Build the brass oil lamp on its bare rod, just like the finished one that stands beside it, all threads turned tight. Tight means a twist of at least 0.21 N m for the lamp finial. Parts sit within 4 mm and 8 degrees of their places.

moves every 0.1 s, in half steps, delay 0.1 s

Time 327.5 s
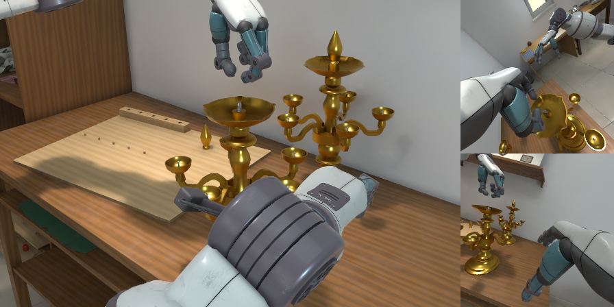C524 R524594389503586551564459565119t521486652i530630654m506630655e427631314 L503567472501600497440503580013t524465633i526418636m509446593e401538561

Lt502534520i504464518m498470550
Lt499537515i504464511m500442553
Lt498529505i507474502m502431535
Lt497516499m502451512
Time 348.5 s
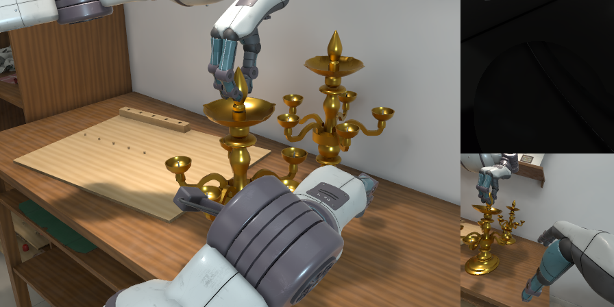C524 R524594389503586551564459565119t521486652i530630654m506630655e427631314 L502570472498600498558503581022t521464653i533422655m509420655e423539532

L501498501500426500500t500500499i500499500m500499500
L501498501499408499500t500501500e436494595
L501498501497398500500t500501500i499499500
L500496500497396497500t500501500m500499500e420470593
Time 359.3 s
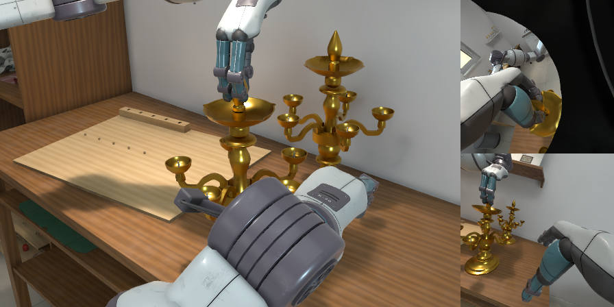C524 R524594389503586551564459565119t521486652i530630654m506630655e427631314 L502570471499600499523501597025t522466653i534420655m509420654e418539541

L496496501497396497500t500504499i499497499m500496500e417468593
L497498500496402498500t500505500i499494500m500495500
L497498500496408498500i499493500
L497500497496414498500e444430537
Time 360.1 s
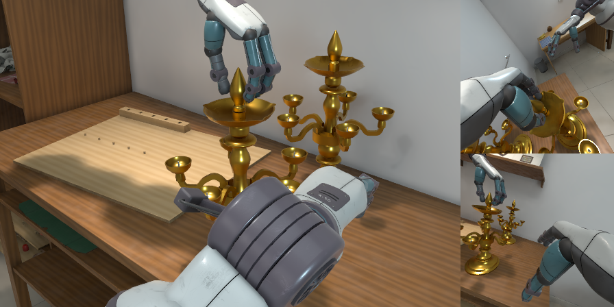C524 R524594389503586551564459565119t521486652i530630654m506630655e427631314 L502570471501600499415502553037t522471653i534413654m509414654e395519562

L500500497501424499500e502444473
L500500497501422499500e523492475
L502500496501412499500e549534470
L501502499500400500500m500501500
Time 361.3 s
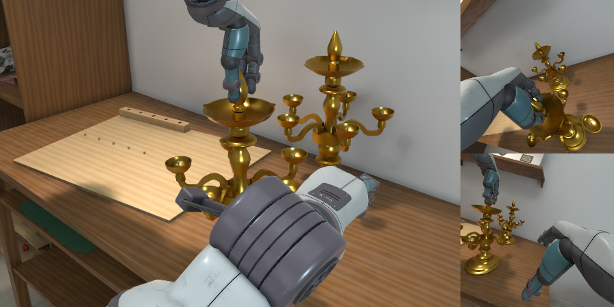C524 R524594389503586551564459565119t521486652i530630654m506630655e427631314 L502570471501600502469502405026t521467653i534421655m509420654e415502528

L497500503501564501500t501497499i500502499m500502500
L497500503500588500500t501493499i499503499m500504500
L496498501499606499500t501489497i499505498m500506498
L496498501499612499500t500487497i499507498m500506498
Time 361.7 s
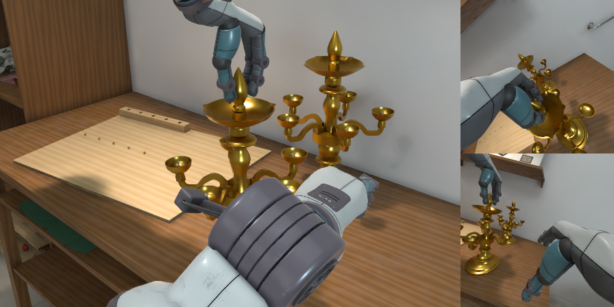C524 R524594389503586551564459565119t521486652i530630654m506630655e427631314 L502570471501600502430503429024t522466653i534422655m509420655e410503536

L497498503497612500500e436548603
L498498504497608500500e437528582
L500498503497598500500e445506558
L500498503499588499500e462518544
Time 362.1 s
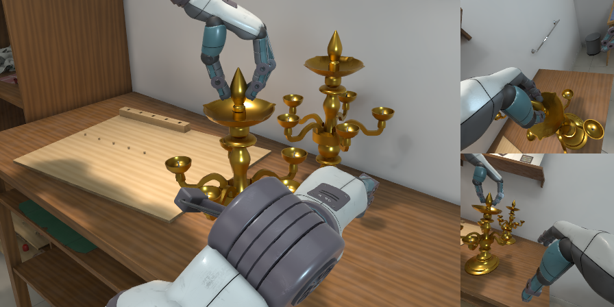C524 R524594389503586551564459565119t521486652i530630654m506630655e427631314 L502570471502600501400502497023t523465653i534423655m509420654e399510555

L501498504497580500500
L501498504497578500500
L501498504496576501500e508576520
L501498504497576500500
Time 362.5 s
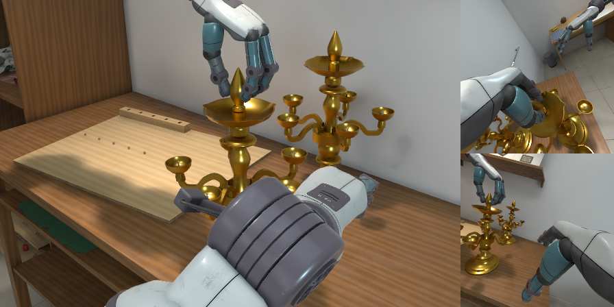C524 R524594389503586551564459565119t521486652i530630654m506630655e426631315 L502570471502600500414502551023t522465653i534423655m509420654e394517562

L503498503499580501500
L504498504499584501500e542568477
L504498504499586501500
L506498503500592503500
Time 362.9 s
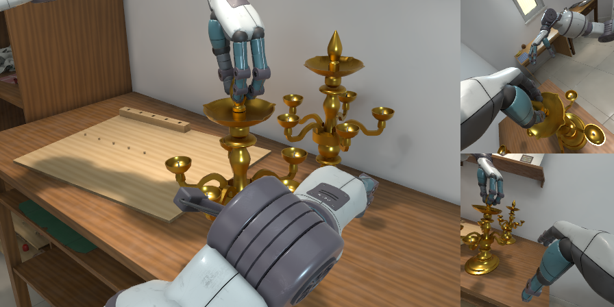C524 R524594389503586551564459565119t521486652i530630654m506630655e427631314 L502570471502600498454502589023t523465653i534422655m509420654e400532561

L504498502500600503500t498489498e577540421
L506498500500604503500
L506498500501604501500e579504394
L504498499501590501500
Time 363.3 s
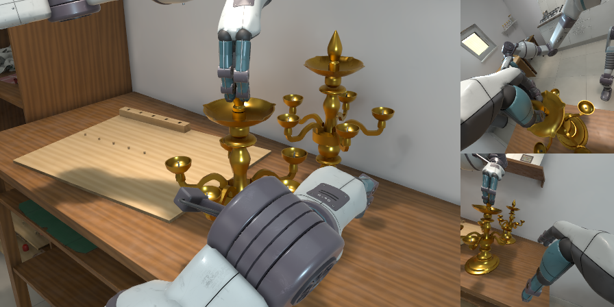C524 R524594389503586551564460565119t521486652i530630654m506630655e427631314 L502570471500600497520503598023t523464653i534422655m509420655e413541548

L504498499503568503500
L503498500503540503500
Lt497490497
hold
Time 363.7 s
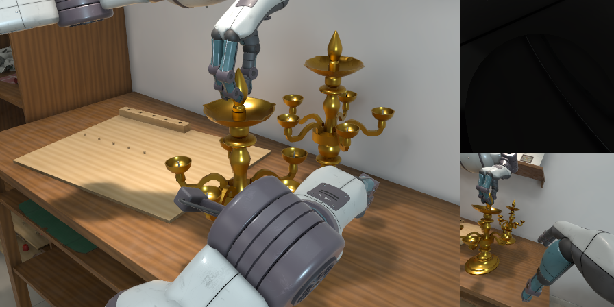C524 R524594389503586551564459565119t521486652i530630654m506630655e427631314 L502570471499600497558503582023t523464654i534422655m509420655e423540533

hold
L503498500500480500500t499494499i499505499m500504499e488494520
L503498500500456500500t500499500i500501500m500501500
L501498501500426500500t501500500i500499500m500499500e449500580
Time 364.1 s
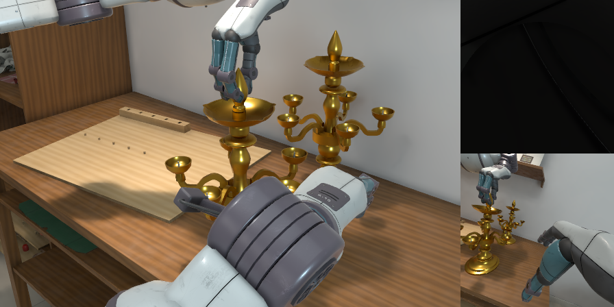C524 R524594389503586551564459565119t521486652i530630654m506630655e427631314 L502570471499600498551502586023t522464653i534421655m510420655e423540533

L500500500499408501500t500501500
L499498501497396500500i500499500m500499500e426490602
L497498500496394498500t500501500i499499500m500499500
L497498500497400497500t501504500i499496500m500495500e422460580
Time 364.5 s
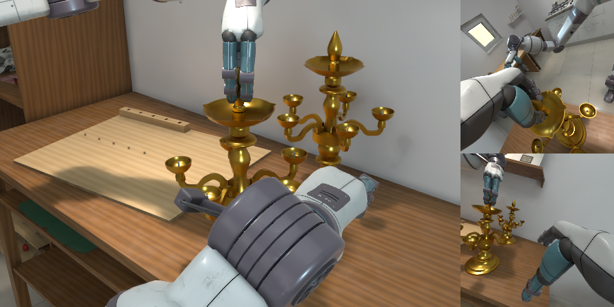C524 R524594389503586551564459565119t521486652i530630654m506630655e426631314 L502570471499600499491501600026t522466654i535419655m510419655e412539549

L496496498497408497500t500506500i499493499m500494500
L499496499497414497500t499504500i499493499m500496500e443432541
L499502499496416498500i500497500
L499500499497420497500
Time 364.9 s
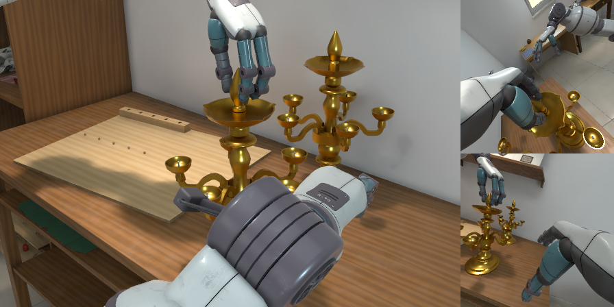C524 R524594389503586551564459565119t521486652i530630654m506630655e426631315 L502570472501600499434501575037t522471654i533412655m510413655e399529561

L497498497499422499500i500502500e476416492
L499498499499422499500
L500500497499422499500e502446476
L500502497500420500500e526498475
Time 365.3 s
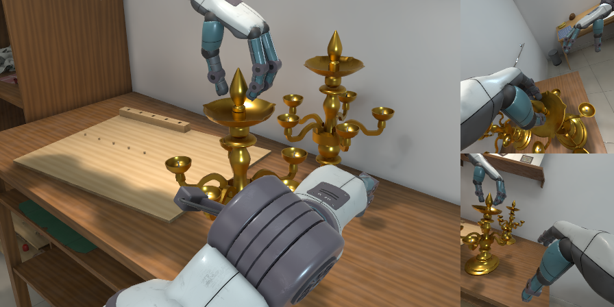C524 R524594389503586551564459565119t521486652i530630654m506630655e427631315 L502570471502600499405502530037t522471654i533414655m510413655e393513561

L500502497500408500500e550532466
L504500499501396499500t500497500i500502500m499503500
L503500497501388499500t500493500i500505500m499506500
L503496494503386500500i500505500
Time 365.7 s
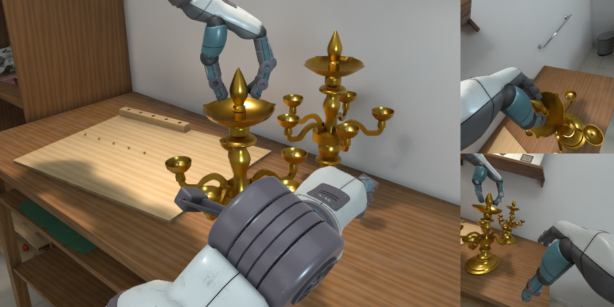C524 R524594390503586551564460565119t521486652i530630654m506630655e427631314 L502570472502600500406502467034t522469654i533415655m509415655e401515555

L500500494503388500500t500499500i500505500m500506500
L503500497504394502500i500505500m500506500e560464390
L503502500504414502500i500505500m500501499e538440398
L501498499504440502500t500496499i500501500m500502499e517434417
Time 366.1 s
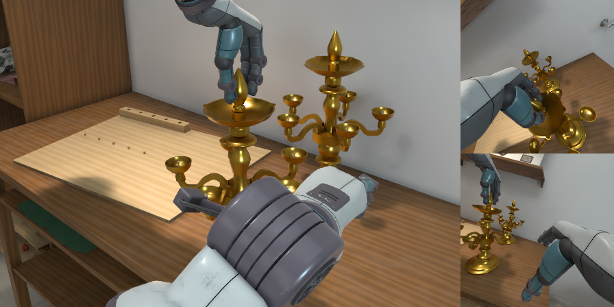C524 R524594389503586551564460565119t521486652i530630654m506630655e427631314 L502570471501600501453502412026t521467654i534421655m509421656e413509536

L497498500503484500500t501491498i500501499m500503498e499454462
L497498500503526500500t501487497i499503499m500506498
L497498503500566500500t501492498
L497498503500590500500i499504499
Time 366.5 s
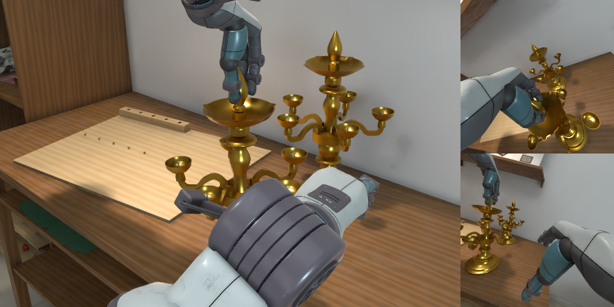C524 R524594389503586551564459565119t521486652i530630654m506630655e427631314 L502570471501600503456503410023t523464653i533422655m509420655e414500528

L496498504499606499500t499491498i500504498
L497498503499612499500t498489497i500504498m500506497
L497498503497612500500
L498498504497608500500i499505499e442534581
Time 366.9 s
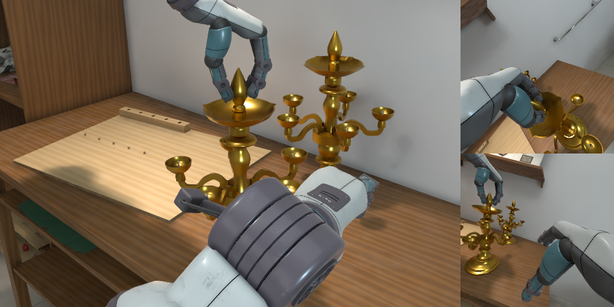C524 R524594389503586551564459565119t521486652i530630654m506630655e427631315 L502570471502600502407503463022t523464653i534422654m509421655e404505547

L500498506497598500500m500507498e445502555
L501496504499586499500
L501496504497580500500e481544538
L503498506497576500500
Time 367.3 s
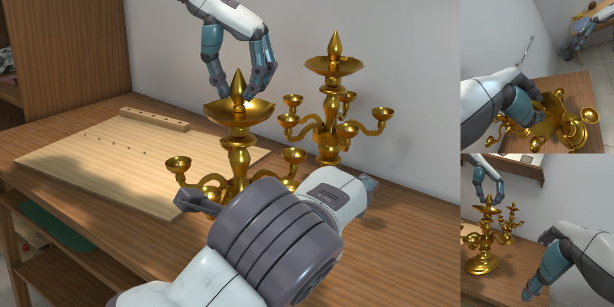C524 R524594389503586551564459565119t521486652i530630654m506630655e427631314 L502571471502600501404502527022t523464653i534423654m509421655e394509558

L503496506497576500500
L503496506497574500500
L504498504499578501500
L504498504499582501500e543574478
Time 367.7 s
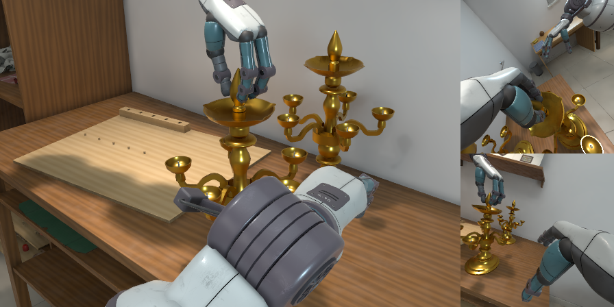C524 R524594389503586551564459565119t521486652i530630654m506630655e427631314 L502570471502600499430502572022t523464653i534422654m509421655e396523563

L504498504499586501500t496489497
L506498503500592503500
L504498502500600503500e577538421
L506498500500604503500
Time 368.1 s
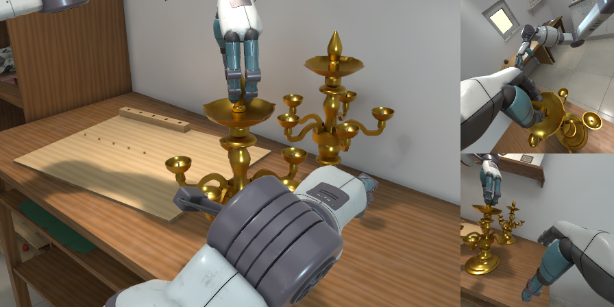C524 R524594389503586551564459565119t521486652i530630654m506630655e427631314 L502570471501600498484502599022t523464653i534422654m509421655e405537556

L506498500501604501500e579502394
L504498499501588501500
L504498499503568503500
L504498499503540503500
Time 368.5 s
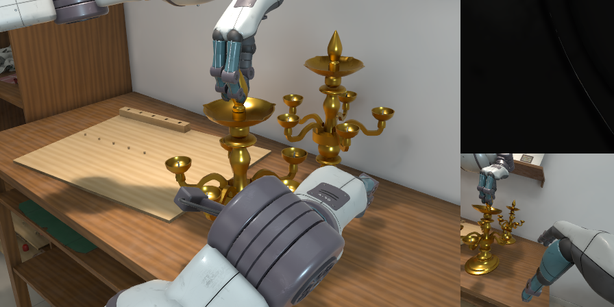C524 R524594389503586551564459565119t521486652i530630654m506630655e427631314 L502570472500600497547503588022t523464653i534422654m509420655e419540539

hold
hold
hold
hold
